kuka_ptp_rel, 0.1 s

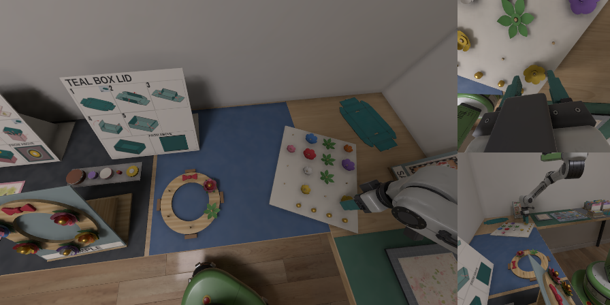R joints 63 88 -126 118 69 -60 12, 746 -116 41, 0 0 -100, 76 -65 0, 55. Torso joints 479. Base. Head 29 66. Camera 495 223 575, 36 20 -91, 48 -88 0

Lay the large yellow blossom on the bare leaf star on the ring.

PTP_REL {A1 -0.21, A2 -0.12, A3 -0.40, A4 -0.40, A5 -0.16, A6 0.41, A7 -0.01}
